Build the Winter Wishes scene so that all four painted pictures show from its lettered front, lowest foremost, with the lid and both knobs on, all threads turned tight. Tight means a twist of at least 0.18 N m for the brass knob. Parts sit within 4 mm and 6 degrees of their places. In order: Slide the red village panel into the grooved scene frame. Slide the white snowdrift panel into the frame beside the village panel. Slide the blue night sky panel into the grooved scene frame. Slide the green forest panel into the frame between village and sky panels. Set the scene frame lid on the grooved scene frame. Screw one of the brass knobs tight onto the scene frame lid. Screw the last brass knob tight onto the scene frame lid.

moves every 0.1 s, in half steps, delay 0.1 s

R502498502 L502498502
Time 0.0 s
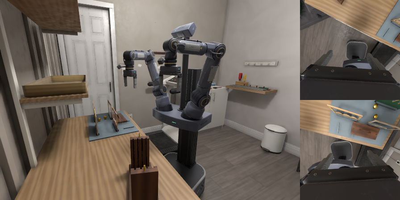C514 R461540517500600500429500571110e496478587 L528532443500600500429500571110e599477475

R502494502 L502494502
R502482502e500482500 L502482502e500482500
R502464500e500464500 L502466500e500464500
R502452500e500456500 L502452500e498456500
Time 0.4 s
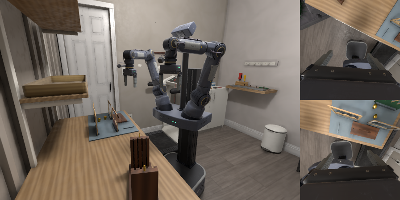C514 R461536517500600500429500571110e496474587 L528528443500600500429500571110e599473475

R502446502e500458500 L502446502e498458500
R502450502e500458500 L502450502e498458500
R502454502e500458500 L502456502e500458500
R502460500e498458498 L502458502e500458498
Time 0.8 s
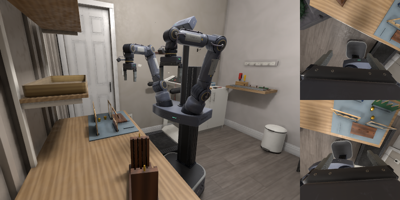C514 R461526517500600500429500571110e496465587 L528517443500600500429500571110e599464475

R502458500e498458500 L502456502e500458498
R502462502e498458500 L502462500e500458500
R500474502e500462500 L502474500e500462500
hold
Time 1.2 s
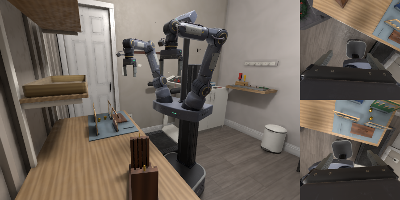C514 R461518517500600500429500571110e496456587 L528510443500600500429500571110e599455475

hold
hold
hold
hold
B500500499
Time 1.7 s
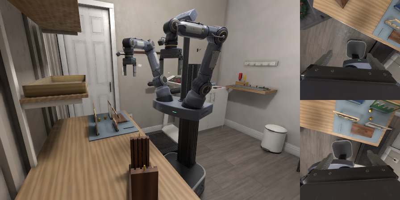C514 R461518517500600500429500571110e496456587 L528510443500600500429500571110e599455475

B500501494
R502498502 B501502485
B502503476
B503504467
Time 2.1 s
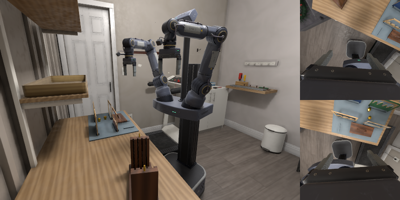C514 R460518521500600500432500573110e498456589 L524510444500600500432500573110e597455473

B503505459
B504506451
B504508443
B505508438
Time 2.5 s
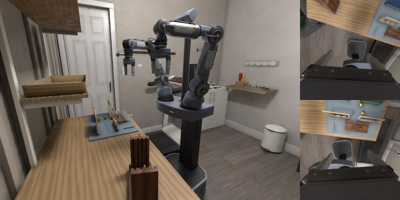C514 R458518533500600500443500582110e505456596 L510510449500600500443500582110e587455467

B505509432
B506509426
B506510422
B507510419
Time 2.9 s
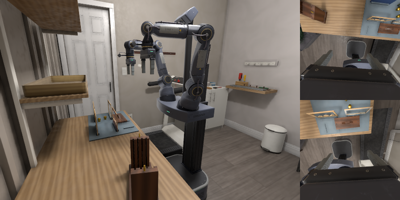C514 R458518553500600500462500592110e517456603 L492510458500600500462500592110e570455460

B507510418
B507510417
B507511415
B506511417
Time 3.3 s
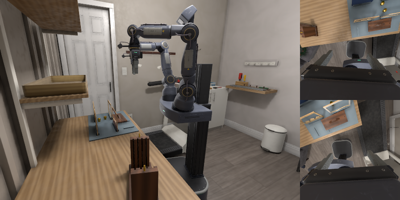C514 R463518574500600500486500599110e533456609 L473510475500600500485500599110e549455457

B506510418
B506510423
B506509426
B506509429
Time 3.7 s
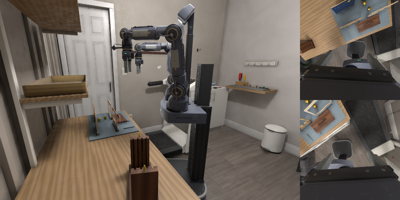C514 R473518593500600500509500600110e550456610 L460510494500600500509500600110e530455459

B505508435
B505508442
B504507449
B503505457
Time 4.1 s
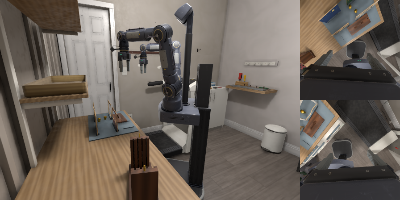C514 R483518605500600500526500596110e562456609 L452510510500600500526500596110e515455463

B502504465
B502504473
B502503483
B501501491
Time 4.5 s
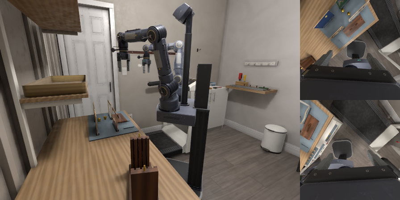C514 R489518610500600500534500594110e567456607 L450510518500600500534500594110e509455466

hold
hold
hold
hold
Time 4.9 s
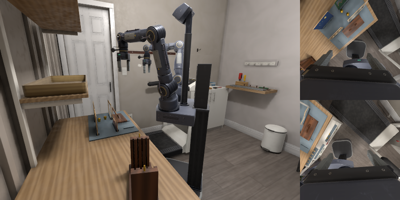C514 R489518610500600500535500594110e568456607 L450510518500600500535500594110e509455466

hold
L500500498
L496508496500504500500
L488522490498508500500
L479536483498512502500
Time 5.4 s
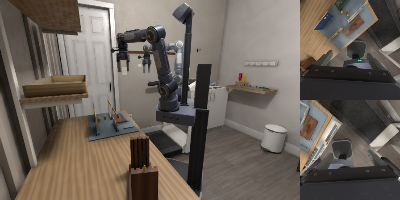C514 R489518610500600500535500594110e568456607 L449512517500600499537501593110e508455467

L473546479496516502500e480506497
L467558471496522500500e474510495
L463570464496526500500e472510493
L466578459498528500500e472512491
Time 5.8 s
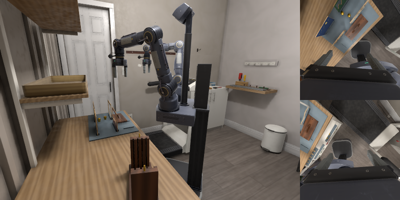C514 R489518610500600500535500594110e568456607 L441525512500600497551503586110e503457466

L468584453498532500500e471514485
L472588449498534498500e469518481
L478588449500536498500e469518479
L484584449502536498500e473520475
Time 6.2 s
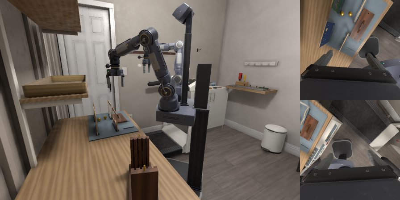C514 R489518610500600500535500594110e568456607 L435543501501600496571503571110e497460462

L490576452502534500500e477518471
L496572454502532500500e479520471
L500562462504528500500e485518473
L503550470504522500500e489516476
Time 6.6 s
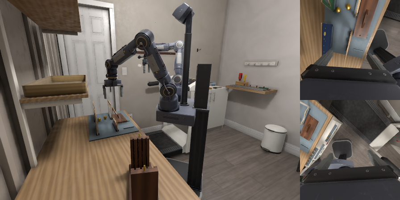C514 R489518610500600500535500594110e568456607 L433559492501600498585501552110e492464456

L505538476504518500500e493512480
L505524482504514502500e497508486
L504514490
L502504496500502500500
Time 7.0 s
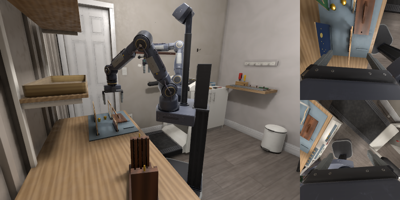C514 R489518610500600500535500594110e568456607 L434565488500600500590500543110e491466453

hold
hold
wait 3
L504496500
hold
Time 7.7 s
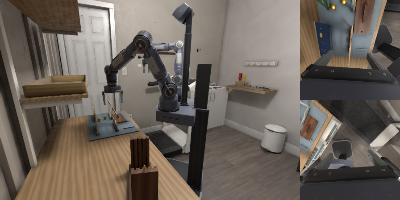C514 R489518610500600500535500594110e568456607 L434565488500600500590500543110e491466453

hold
hold
L504512500500500500460
L504528500500500500460
L502542500500500500460
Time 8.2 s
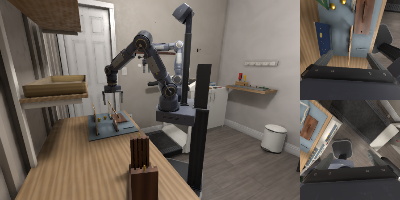C514 R489518610500600500535500594110e568456607 L434567488500600500590500543110e490467453

L502548500
L502546500500500502460
L502538500500500502460
L504532500500500500460
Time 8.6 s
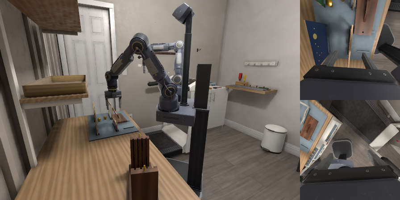C514 R489518610500600500535500594110e568456607 L434577488500600500590500543063e485470453

L502526500500500500472
L502514500
L502504500
hold
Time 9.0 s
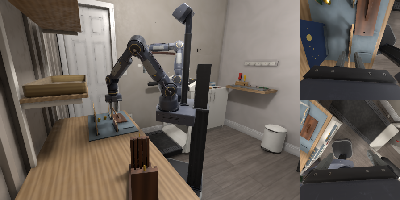C514 R489518610500600500535500594110e568456607 L435582488500600500590500543028e482472453

L502498500502500500472
hold
hold
hold
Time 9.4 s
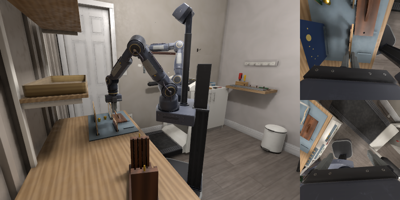C514 R489518610500600500535500594110e568456607 L435582488500600501590500543003e483472453

hold
hold
L502480500
L502460498500498500500
L504448494500488502500
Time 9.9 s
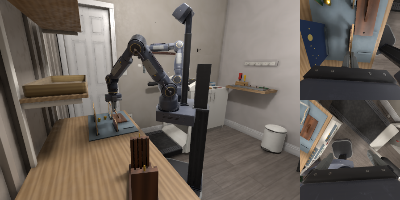C514 R489518610500600500535500594110e568456607 L434578488500600500590500543003e485470453

L509442486500478500500
L515440473500468500500
L520444461500464500500
L526452453500462500500
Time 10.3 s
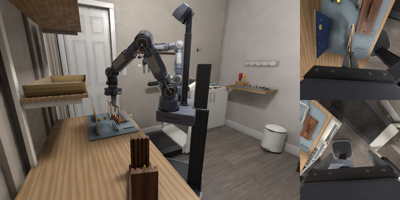C514 R489518610500600500535500594110e568456607 L437566483499600500579500561003e496464453

L528454447500462498500
L528460443500464498500
L531464439500462500500
L531466439500462500500
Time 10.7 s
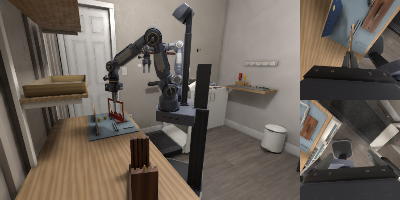C514 R489518610500600500535500594110e568456607 L443557471499600501559500581003e508459453

L531468439498464500500
L531470437498462500500
L533474439500462500500
L533474437500464500500
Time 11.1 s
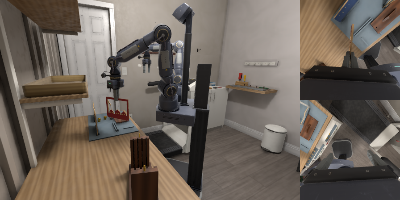C514 R489518610500600500535500594110e567456607 L449551458499600500534500594003e519456456

L533474437500464500500
L531476437500464500500
L533476435500462498500
L533476435500462498500
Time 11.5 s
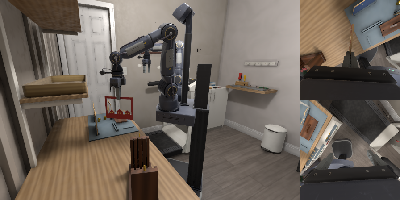C514 R489518610500600500535500594110e567456607 L456546444500600500507500600003e525454459

L533476437500464500500
L533476437498464500500
L533476437498462500500
L531476437500462500500
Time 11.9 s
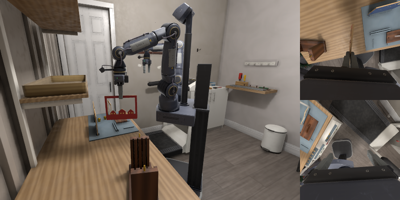C514 R489518610500600500535500594110e567456607 L462541431500600500480500598003e529453461

L531476435500462500500
L533476435500464500500
L533476435500464500500
L533476435500462500500
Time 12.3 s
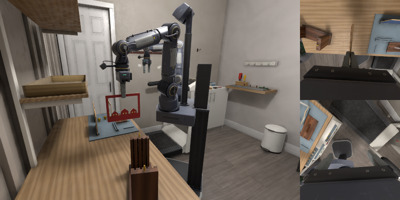C514 R489518610500600500535500594110e567456607 L469536417500600500454499589003e528453462

L533478437500462500500
L531478437498462500500
L533478435498462500500
L533480435500464500500
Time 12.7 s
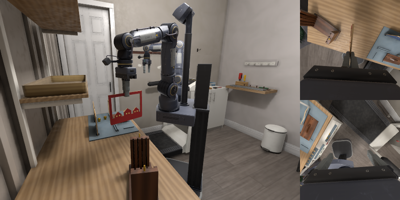C514 R489518610500600500535500594110e568456607 L475532403500600500431500572003e525454461

L533482437500464500500
L533482435500462500500
L533484435500464500500
L533486433500464500500
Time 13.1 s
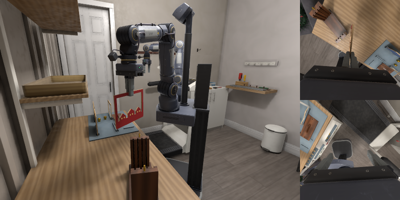C514 R489518610500600500535500594110e568456607 L482528390500600501414499551003e520455456

L533488433498462500500
L533490435498462500500
L533494435500464500500
L535502433500462500500
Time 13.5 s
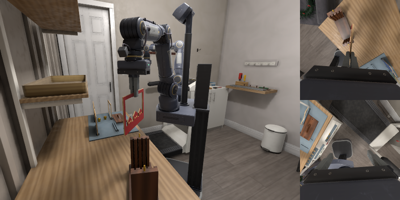C514 R489518610500600500535500594110e568456607 L488526375500600500403499525003e514459449

L533512435500462500500e482528451
L531524441498464500500
L528534447498464500500
L520540463500468500500
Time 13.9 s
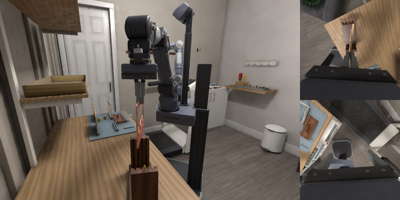C514 R489518610500600500535500594110e568456607 L495531362500600500400500497003e510466439

L515540477500474500500
L508530490498484500500
L504520498498492500500
L502510502
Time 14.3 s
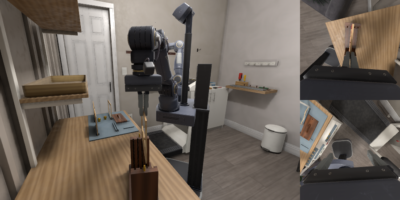C514 R489518610500600500535500594110e567456607 L496538359500600500401500484003e509468436

L502510500
L502506500
hold
hold
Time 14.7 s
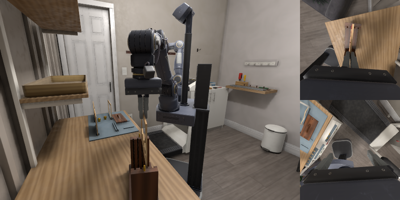C514 R489518610500600500535500594110e567456607 L496540359500600500401500484003e508469435

hold
hold
L502498502
L502498504
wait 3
L502508500
L502520500500498500500
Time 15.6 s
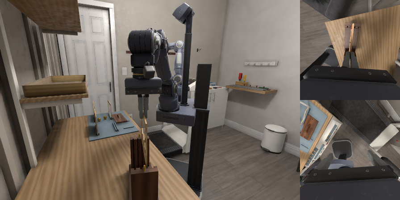C514 R489518610500600500535500594110e567456607 L496540359500600500401500484003e508468436

L502534502
L502546502
L502566502
L502586502
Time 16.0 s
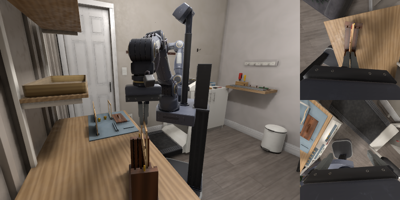C514 R489518610500600500535500594110e567456607 L496549359500600500401500483003e507470434

L502594502
L502594502
L502574500
L502554500
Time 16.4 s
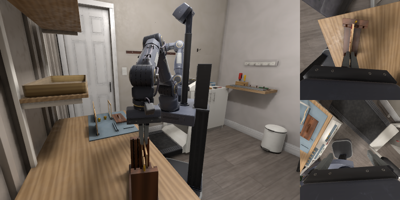C514 R489518610500600500535500594110e567456607 L496569359500600500401500483003e504476428

L502534502
L502524502
L502512502
hold
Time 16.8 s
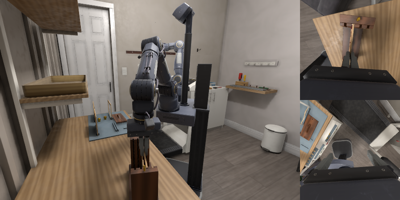C514 R489518610500600500535500594110e567456607 L496576359500600500401500483003e503478427

hold
L502500502500500500510
L502500502500500500506
hold
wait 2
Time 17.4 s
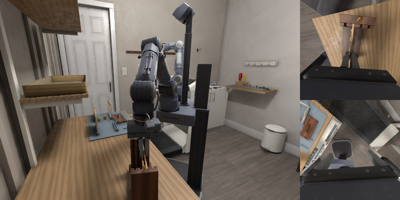C514 R489518610500600500535500594110e567456607 L496576359500600500401500483008e503478426

hold
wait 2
L502478502
L500456504500500500520
L493434514
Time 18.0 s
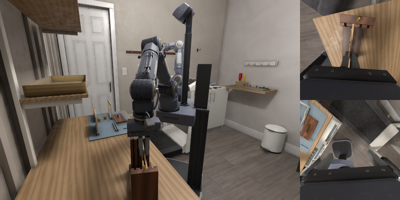C514 R489518610500600500535500594110e567456607 L496572359500600500401500483008e504476428

L487428531500498500500
L475434559500496500500
L464448583500496500500
L456462596500496500500
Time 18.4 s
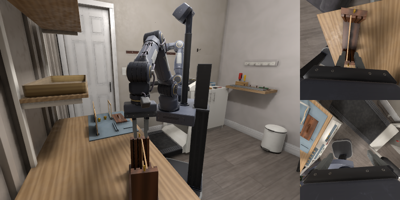C514 R489518610500600500535500594110e567456607 L491559371500600499402500481028e507466440

L456474598502496500500
L454484600502496500500
L454488600500496500500
L456492600500496500500
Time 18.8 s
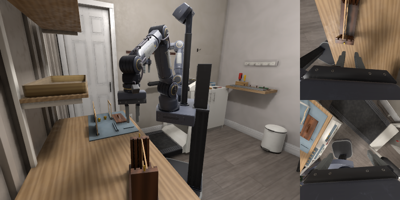C514 R489518610500600500535500594110e567456607 L481555391500600499402500478028e514458451

L454494602502496500500
L454498600502496500500
L454498600502496500500
L456498602500496500500
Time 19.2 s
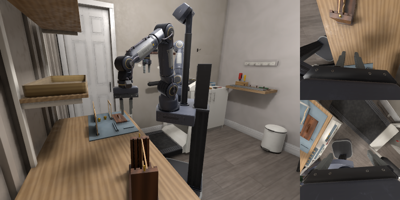C514 R489518610500600500535500594110e567456607 L470555413500600500403500475028e521455457

L456498598500496500500
L454498600502496500500
L454498600502496500500
L456498600500496502500
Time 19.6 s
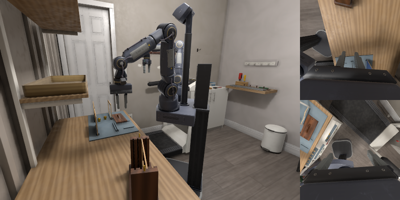C514 R489518610500600500535500594110e567456607 L460554434501600500404501473028e523455457

L456496602500496502500
L456494600502496500500
L456494598502496500500
L456494598502496500500
